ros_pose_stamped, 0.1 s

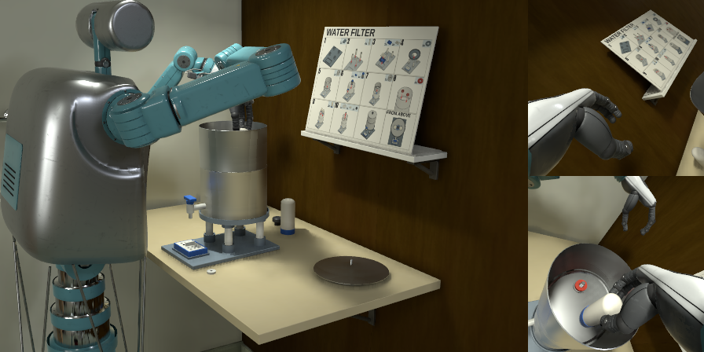R 459 -20 346, -1 -1 -100, 78 63 -1, 38, tips 15 20 124, 24 72 125, 7 73 125. L 600 182 413, 43 -25 -87, -75 43 -50, 46, tips 15 -16 124, 24 -77 125, 6 -78 126. Base. Camera -395 -1467 618, 53 82 -23, 84 -54 1
right_pose: {position: {x: 0.4594, y: -0.0197, z: 0.3463}, orientation: {x: -0.430, y: -0.903, z: 0.004, w: 0.002}}
right_gripper: {position: 0.0379}
right_thumb: {thumb_x: 0.0146, thumb_y: 0.0196, thumb_z: 0.1244}
right_index: {index_x: 0.0240, index_y: 0.0720, index_z: 0.1253}
right_middle: {middle_x: 0.0065, middle_y: 0.0729, middle_z: 0.1253}
left_pose: {position: {x: 0.5997, y: 0.1817, z: 0.4126}, orientation: {x: -0.483, y: 0.837, z: -0.223, w: 0.128}}
left_gripper: {position: 0.0461}
left_thumb: {thumb_x: 0.0152, thumb_y: -0.0165, thumb_z: 0.1242}
left_index: {index_x: 0.0240, index_y: -0.0775, index_z: 0.1253}
left_middle: {middle_x: 0.0063, middle_y: -0.0777, middle_z: 0.1255}
base: {forward: 0.0000, left: 0.0000, turn_left: 0.000}

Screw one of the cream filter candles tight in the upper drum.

right_pose: {position: {x: 0.4585, y: -0.0191, z: 0.3463}, orientation: {x: -0.615, y: -0.788, z: 0.003, w: 0.003}}
right_gripper: {position: 0.0215}
right_thumb: {thumb_x: 0.0160, thumb_y: 0.0368, thumb_z: 0.1204}
right_index: {index_x: 0.0230, index_y: 0.0620, index_z: 0.1233}
right_middle: {middle_x: 0.0055, middle_y: 0.0639, middle_z: 0.1223}
left_pose: {position: {x: 0.5995, y: 0.1821, z: 0.4126}, orientation: {x: -0.483, y: 0.837, z: -0.223, w: 0.128}}
left_gripper: {position: 0.0460}
left_thumb: {thumb_x: 0.0150, thumb_y: -0.0168, thumb_z: 0.1242}
left_index: {index_x: 0.0240, index_y: -0.0768, index_z: 0.1254}
base: {forward: -0.0002, left: 0.0000, turn_left: 0.000}
